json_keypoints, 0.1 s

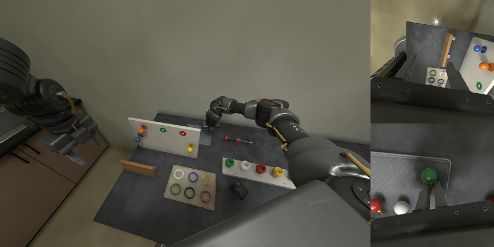R 632 -363 19, 24 -5 -97, -23 -97 0, 11. L 441 199 330, 0 0 -100, 81 -59 0, 64. Base. Head -19 45. Camera 128 -26 683, 68 -23 -70, -32 -95 0
{"right": {"points": [603.7, -356.0, 135.6, 635.9, -347.4, 19.3, 628.9, -377.7, 19.2]}, "left": {"points": [440.8, 198.5, 449.7, 474.9, 174.2, 329.7, 406.9, 223.5, 329.7]}, "base": [0.0, 0.0, 0.000], "head": [-0.323, 0.777]}

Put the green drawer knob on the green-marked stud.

{"right": {"points": [603.8, -356.1, 164.4, 634.8, -352.9, 48.0, 630.3, -372.4, 48.0]}}
